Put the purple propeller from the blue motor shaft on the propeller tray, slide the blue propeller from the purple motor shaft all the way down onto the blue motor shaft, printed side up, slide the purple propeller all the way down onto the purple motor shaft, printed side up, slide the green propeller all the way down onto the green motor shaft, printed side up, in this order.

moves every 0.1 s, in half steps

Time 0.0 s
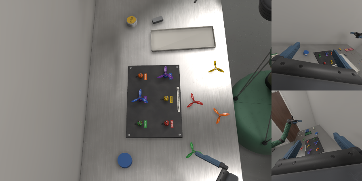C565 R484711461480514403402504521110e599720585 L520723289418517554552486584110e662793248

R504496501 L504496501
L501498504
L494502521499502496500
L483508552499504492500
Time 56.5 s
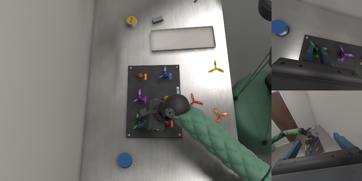C565 R484711461480514403402504521110e599720585 L484785348437578503505500600024e617754268

L502478500
L504458501500500500536
L516436501
L531424499
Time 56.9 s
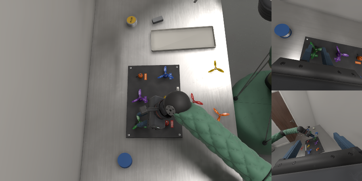C565 R484711461480514403402504521110e599720585 L485777348437578503505500600043e617750267

L549424497
L562428497
L555444498
L541458497
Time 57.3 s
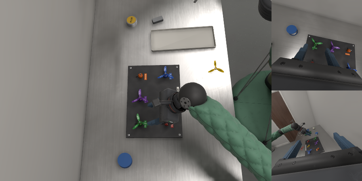C565 R485711461480514403402504521110e599720585 L496762348437578503505500600060e623742262

L522480500
L508494499
hold
R504496501
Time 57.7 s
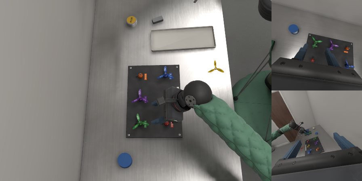C565 R484711461480514403402504521110e599720585 L499760347438578503505500600060e625741261

hold
L504496501
L504496501
L504496501
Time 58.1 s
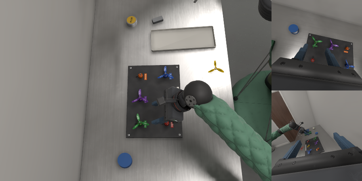C565 R484711461480514403402504521110e599720585 L499760347438578503505500600060e625741261

hold
hold
hold
hold
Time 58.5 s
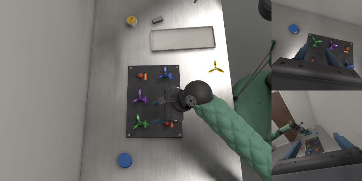C565 R484711461480514403402504521110e599720585 L499760347438578503505500600060e625741261

hold
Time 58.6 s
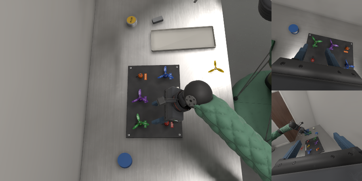C565 R484711461480514403402504521110e599720585 L499760347438578503505500600060e625741261

hold
hold
L504496501
done
